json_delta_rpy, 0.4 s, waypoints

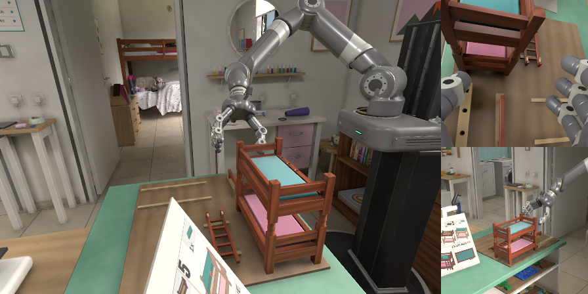R 573 164 183, 6 75 -66, 97 12 23, 110, tips 0 -69 176, 30 65 178, 0 65 178, -30 57 178. Base. Camera 639 842 438, -1 -93 -36, -100 2 -2

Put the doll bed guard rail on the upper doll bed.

{"arm": {"position": {"x": 2.8, "y": -59.8, "z": -78.2}, "rotation": {"roll": -1.3, "pitch": 4.3, "yaw": -6.1}, "thumb": {"thumb_x": 0.0, "thumb_y": -0.1, "thumb_z": -0.8}, "index": {"index_x": 0.0, "index_y": -0.1, "index_z": -0.1}, "middle": {"middle_x": 0.0, "middle_y": 0.3, "middle_z": 0.0}, "ring": {"ring_x": 0.0, "ring_y": -0.4, "ring_z": 0.0}}}
